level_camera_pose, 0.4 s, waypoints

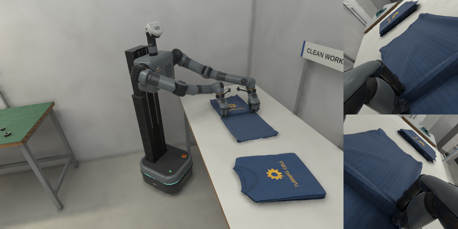R 314 830 1326, 0 100 0, 16 -1 -99, 3, tips 16 34 124, 24 53 126, 6 53 125, -13 49 122. L 519 830 1350, 0 100 0, -14 0 99, 5, tips 16 -32 124, 24 -53 125, 6 -53 125, -13 -49 122. Base. Camera 1655, -5 51 86, 99 11 0
R579707582500600500516499401003t500500500i500500500m500500500r500500500 L630707587500600500486500599005t500500500i500500500m500500500r500500500 B500500500

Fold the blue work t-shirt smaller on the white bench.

R578704583500600500516500401000t503521492i499487494m500494497r501499499 L630703589500600501485499599000t503477492i499513495m500507497r501501499
